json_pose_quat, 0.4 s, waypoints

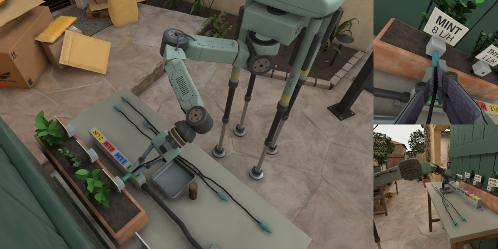R 901 -49 982, 83 -36 -43, -11 -86 50, 4. Base. Camera 1126 325 1709, -49 -38 -78, -61 79 0
{"arm": {"position": [0.901, -0.049, 0.982], "rotation": [0.254, 0.843, 0.075, 0.468], "gripper": 0.004}, "base": [0.000, 0.000, 0.000]}

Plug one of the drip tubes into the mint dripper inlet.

{"arm": {"position": [0.915, -0.053, 0.980], "gripper": 0.000}}
